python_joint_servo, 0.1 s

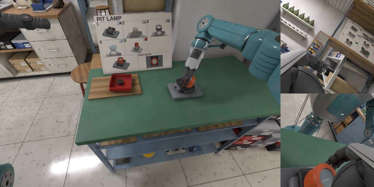R joints 106 39 -101 42 129 -106 -124, 563 -353 81, 1 1 -100, -63 78 0, 70, tips 15 4 124, 21 89 126, 4 89 126. L joints 56 17 -8 142 30 -76 90, 514 103 401, 44 -90 -7, -86 -40 -31, 96, tips 15 12 123, 21 -106 124, 4 -106 125. Torso joints 183. Base. Camera 201 -21 454, 65 -18 -73, -27 -96 0
right.servo_j([1.842, 0.682, -1.757, 0.730, 2.246, -1.844, -2.168])
right.gripper.move(0.070)
right.move_thumb(0.015, 0.004, 0.124)
right.move_index(0.021, 0.089, 0.126)
right.move_middle(0.004, 0.089, 0.126)
left.servo_j([0.977, 0.290, -0.142, 2.478, 0.523, -1.319, 1.575])
left.gripper.move(0.096)
left.move_thumb(0.015, 0.012, 0.123)
left.move_index(0.021, -0.106, 0.124)
left.move_middle(0.004, -0.106, 0.125)
torso.move(0.183)
base.move(0.000, 0.000, 0.000)

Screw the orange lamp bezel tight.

right.servo_j([1.837, 0.590, -1.768, 0.619, 2.168, -1.956, -2.360])
right.gripper.move(0.054)
right.move_thumb(0.015, 0.014, 0.124)
right.move_index(0.021, 0.079, 0.125)
right.move_middle(0.004, 0.079, 0.126)
left.servo_j([0.978, 0.290, -0.143, 2.478, 0.523, -1.319, 1.575])
